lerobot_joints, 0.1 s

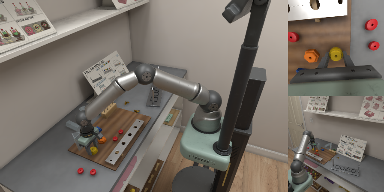R joints -28 55 15 71 -15 56 45, 563 380 849, 0 0 -100, 0 100 0, 44. Torso joints 508. Camera -29 874 1671, 38 -73 -57, -90 -43 -5
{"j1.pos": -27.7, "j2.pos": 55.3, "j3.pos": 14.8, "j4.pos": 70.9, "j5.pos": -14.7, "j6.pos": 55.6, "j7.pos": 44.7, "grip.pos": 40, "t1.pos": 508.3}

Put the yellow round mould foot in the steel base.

{"j1.pos": -27.6, "j2.pos": 54.7, "j3.pos": 14.8, "j4.pos": 71.2, "j5.pos": -14.6, "j6.pos": 55.9, "j7.pos": 44.6, "grip.pos": 31, "t1.pos": 508.5}
